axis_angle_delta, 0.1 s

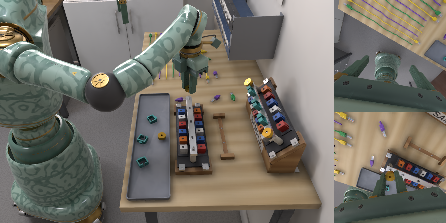R 592 -322 114, -1 0 -100, 37 -93 0, 23. L 457 48 227, 0 0 -100, 0 -100 0, 110. Camera 360 -968 625, 18 72 -67, 96 -27 -4

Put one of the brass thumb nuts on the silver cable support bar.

right position: 0.0 -0.1 -0.9; rotation: -0.86 -0.38 0.34 0.4; gripper: 0.0
left position: 0.0 0.0 0.0; rotation: -0.44 -0.56 0.70 0.1
